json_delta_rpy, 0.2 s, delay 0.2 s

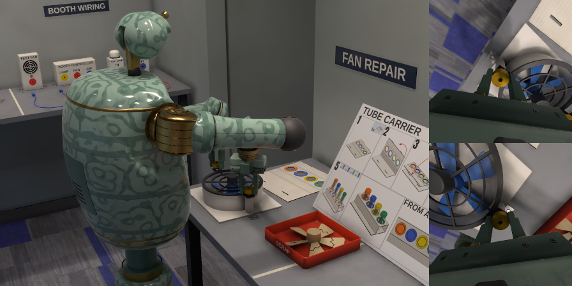R 385 -20 87, 0 0 -100, 68 -74 0, 34. L 406 226 89, 0 -1 -100, 33 -94 1, 33. Base. Camera -536 -1469 911, 45 82 -36, 87 -50 -4

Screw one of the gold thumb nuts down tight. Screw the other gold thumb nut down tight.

{"right": {"rotation": {"roll": -0.2, "pitch": 0.2, "yaw": -23.8}, "grip": 0.00}, "left": {"rotation": {"roll": 0.2, "pitch": 0.2, "yaw": -23.7}, "grip": 0.00}}
